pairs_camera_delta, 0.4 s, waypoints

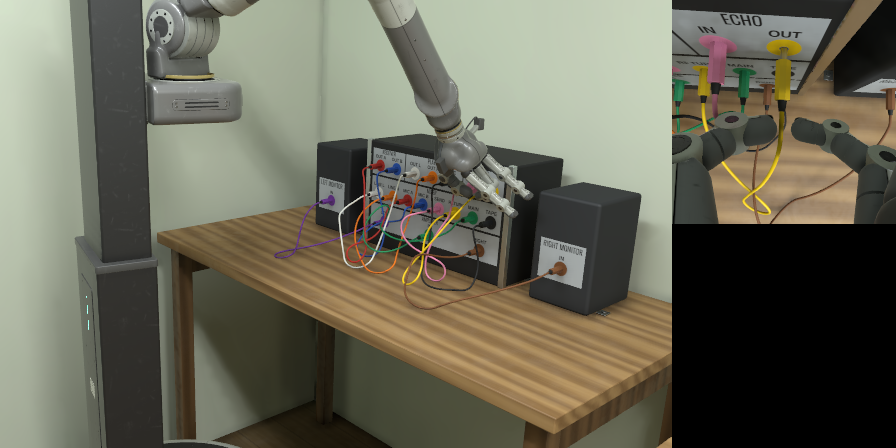R 313 -62 1671, 39 72 57, 66 22 -72, 12, tips 0 -19 158, 30 123 158, 0 16 161, -30 125 157. Camera 599, 3 -96 -27

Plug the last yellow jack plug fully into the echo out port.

position x=+0 y=+0 z=+0 rotation rx=+0.0 ry=+0.0 rz=+0.1 grip=-12 thumb thumb_x=+0 thumb_y=+7 thumb_z=+0 index index_x=+0 index_y=+1 index_z=-1 middle middle_x=+0 middle_y=-9 middle_z=+0 ring ring_x=+0 ring_y=+0 ring_z=+0
